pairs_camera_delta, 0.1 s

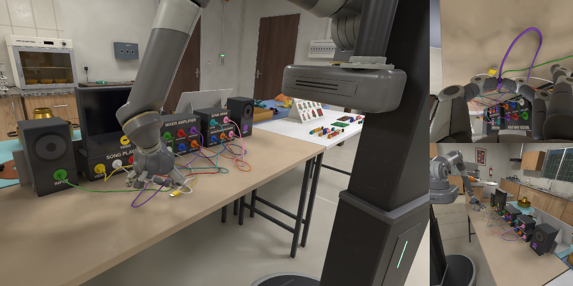R -164 128 761, 3 66 75, -96 -20 21, 6, tips 0 -19 158, 30 106 171, 0 10 161, -30 104 172. Base. Camera 437, 4 -95 -32

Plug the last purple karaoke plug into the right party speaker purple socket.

position x=+13 y=-28 z=+2 rotation rx=-1.5 ry=-1.2 rz=-1.4 grip=-6 thumb thumb_x=+0 thumb_y=+10 thumb_z=-6 index index_x=+0 index_y=-6 index_z=+3 middle middle_x=+0 middle_y=-16 middle_z=-9 ring ring_x=+0 ring_y=-4 ring_z=+2 | base forward=+0 left=+0 turn_left=+0.0
